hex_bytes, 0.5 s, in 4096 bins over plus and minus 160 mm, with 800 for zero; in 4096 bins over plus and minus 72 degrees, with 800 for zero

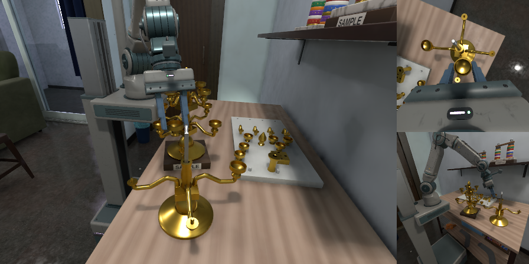R -50 188 416, 15 93 -34, -94 3 -33, 41. Base. Camera 439, 2 45 89, 100 -3 0

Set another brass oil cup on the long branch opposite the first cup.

823CD2B007F77FE839FD3800800800
